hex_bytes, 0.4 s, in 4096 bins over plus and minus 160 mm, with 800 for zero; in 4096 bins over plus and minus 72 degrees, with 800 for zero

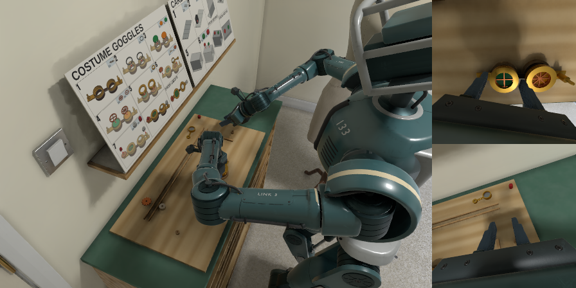R 37 826 951, -61 73 32, 46 0 89, 34. L -13 861 655, 0 100 -1, 63 0 77, 67. Base. Camera 911, 0 71 70, 100 0 0

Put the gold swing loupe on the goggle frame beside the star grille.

800800800800800800B1C7FF7FE6CD800800800639800800800
